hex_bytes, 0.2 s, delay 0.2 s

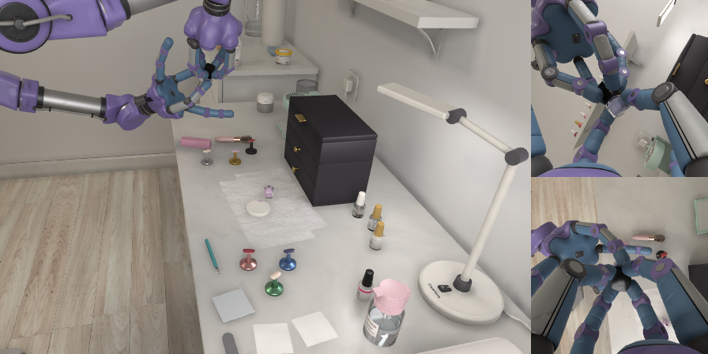R -126 336 1052, -15 90 42, 76 38 -53, 19, tips 0 -20 177, 22 -3 179, 5 19 178, -17 3 177. L -134 369 1065, 86 -47 -18, 3 41 -91, 18, tips 0 17 176, 140 0 161, -3 -21 178, -139 0 161. Camera 608, 3 53 85, 100 -6 0

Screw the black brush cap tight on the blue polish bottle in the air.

7FE7FA8018037F8C55FAD8008008007FB8177F27EC7FF7FF7FB7E880C800800800800800800FC7800800800800800800800800800800800800
